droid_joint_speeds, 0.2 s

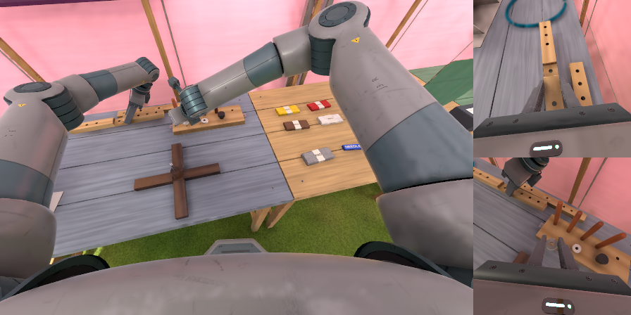R joints 99 1 -114 99 -133 52 87, 648 194 107, 55 39 -74, 58 -82 0, 30. L joints 82 30 -97 56 -121 103 129, 728 479 51, -15 63 -76, 97 23 0, 40. Torso joints 669. Base. Camera 128 -1 582, 56 -2 -83, -4 -100 0

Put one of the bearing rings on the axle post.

[0.21, 0.13, 0.07, 0.61, -0.05, -0.02, -0.02, 1.00, 0.00, 0.00, -0.01, 0.01, -0.01, 0.01, 0.02, 0.77, 0.003, 0.000, 0.000, 0.00]
